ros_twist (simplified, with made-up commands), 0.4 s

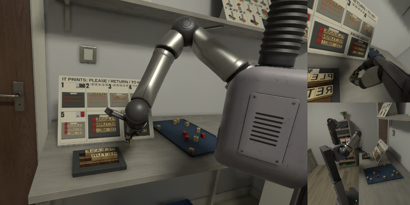R 447 -89 79, 35 -5 -93, 19 -97 12, 7, tips 13 26 104, 13 54 105, 5 38 53, -9 36 46. Base. Camera 74 439 379, 46 -86 -23, -86 -49 10

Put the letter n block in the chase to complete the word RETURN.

twist: {linear: {x: 0.124, y: 0.190, z: -0.018}, angular: {x: -0.08, y: -0.04, z: 1.11}}
gripper: {position: 0.000}
thumb: {thumb_x: 0.000, thumb_y: 0.000, thumb_z: 0.000}
index: {index_x: 0.000, index_y: 0.000, index_z: 0.000}
middle: {middle_x: 0.000, middle_y: 0.000, middle_z: 0.000}
ring: {ring_x: 0.000, ring_y: 0.000, ring_z: 0.000}
cmd_vel: {linear: {x: 0.000, y: 0.000}, angular: {z: 0.000}}
